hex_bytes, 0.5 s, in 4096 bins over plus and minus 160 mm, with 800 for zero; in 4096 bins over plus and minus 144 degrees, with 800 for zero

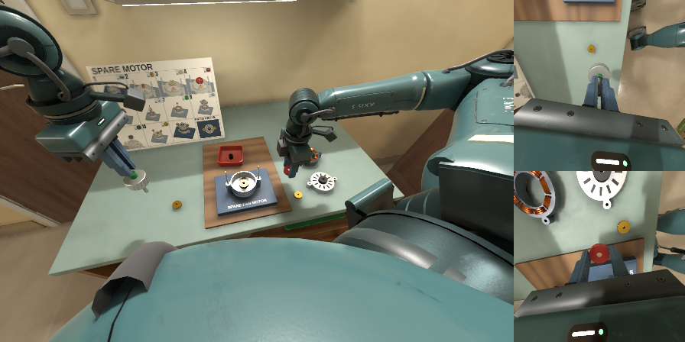R 101 404 349, 0 100 2, 22 2 -98, 34. L -263 260 229, 0 100 0, 0 0 -100, 7. Base. Head -29 50. Camera 483, 0 76 64, 100 0 0

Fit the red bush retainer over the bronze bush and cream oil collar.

3438394F7800800800FFF800800800800800800FF0800800800800800
